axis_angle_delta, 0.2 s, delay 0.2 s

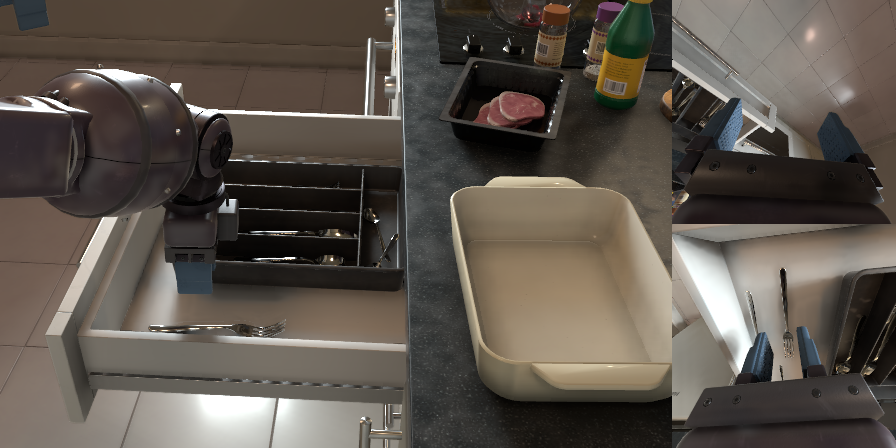R 563 -444 97, -5 2 -100, 52 85 0, 32. L 530 -2 276, 0 0 -100, 0 100 0, 94. Camera 304 -1109 678, 45 67 -59, 83 -56 1

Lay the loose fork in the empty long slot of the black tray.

right position: 0.3 0.2 -4.9; rotation: 0.00 0.01 -1.00 5.2
left position: 0.0 0.0 0.0
